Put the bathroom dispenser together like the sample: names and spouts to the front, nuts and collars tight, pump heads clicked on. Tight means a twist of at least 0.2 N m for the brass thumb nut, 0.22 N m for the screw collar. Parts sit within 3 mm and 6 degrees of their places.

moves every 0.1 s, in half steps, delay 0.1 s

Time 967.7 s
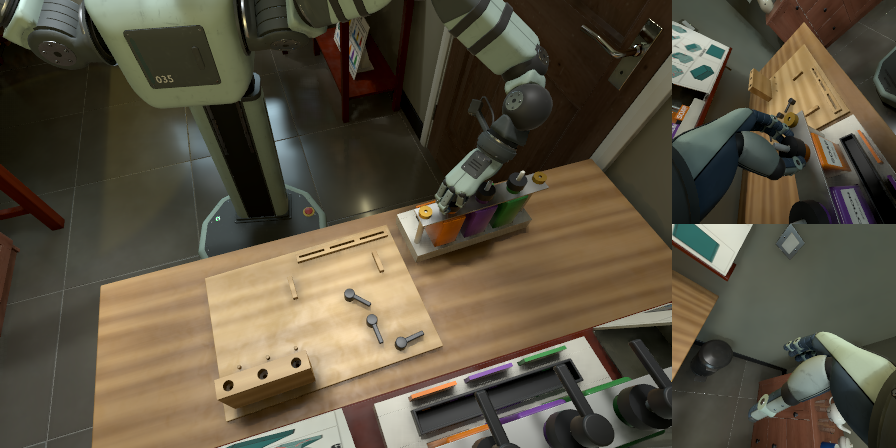C558 R345570323500600500477500403081t513490603i518589604m503590605r489590602e329537406 L554643354500600499590500543027t514481604i520442605m505440605r492466548e537570403

L499496504500588500500t498500500i500499500m500498500
L499496502500548500500t497501500i500498500
Lt497501500i500498500m500499500
Lt499501500i500498500m500499500
Lt499505500i500495500m500495500
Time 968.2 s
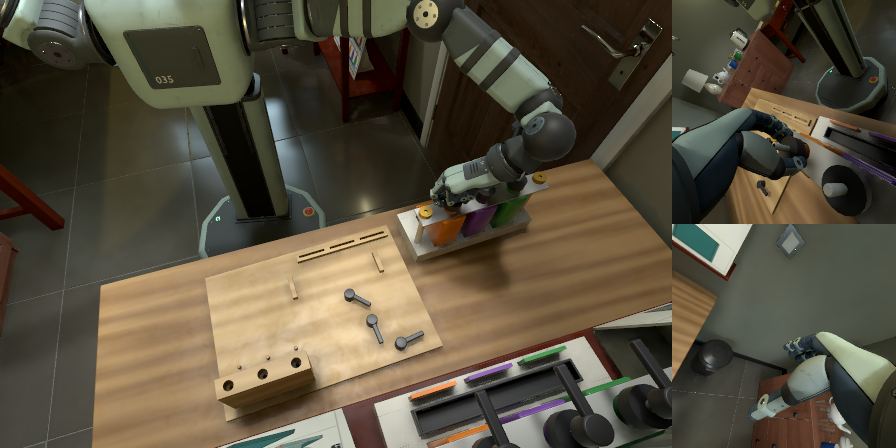C558 R345570322500600500477500403081t513490603i518589604m503590605r489590602e329537406 L554643354501600499600499493031t514482605i520439605m505438606r492467549e539579401

Lt499507500i500494500m500494500r500500503
L496498500500500500500i500495500m501496500r500500504
Lr500500504
Lr500500503
L499498502500478500500r500500502
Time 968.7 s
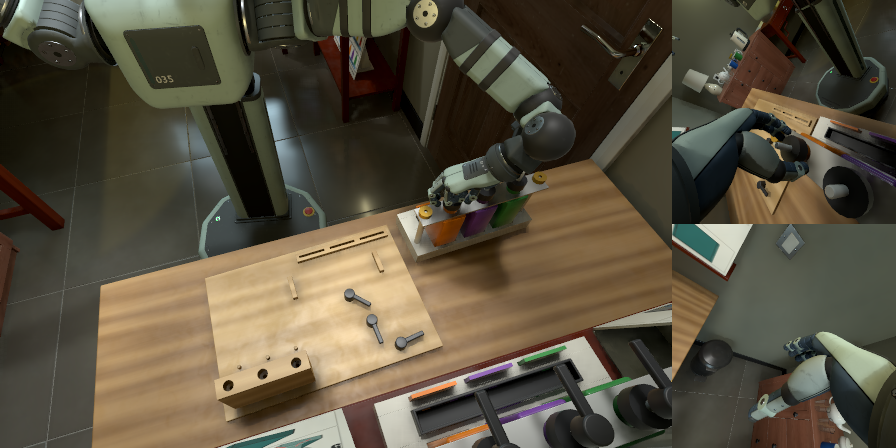C558 R345570322500600500477500403081t513490603i518589604m503590605r489590602e329537406 L554643354500600499600499493043t513489605i520433605m505432606r492467553e539579401

L497500501500438500500
L496500500500406500500e477430504
L495496502499394502500r500500501
L497496501500390500500
L499498502501386498500
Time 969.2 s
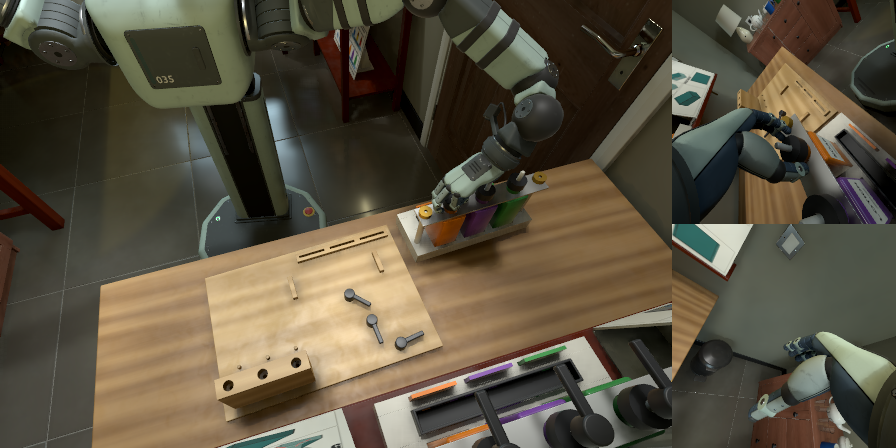C558 R345570323500600500477500403081t513490603i518589604m503590605r489590602e329537406 L554643353500600499588500548044t513489605i520433605m506432606r492467555e535566402

L501498503499386497500
L501498503499386497500
L501500503500386500500
L499500504500386500500
L497498501501386498500t500498500i500503500m500503500
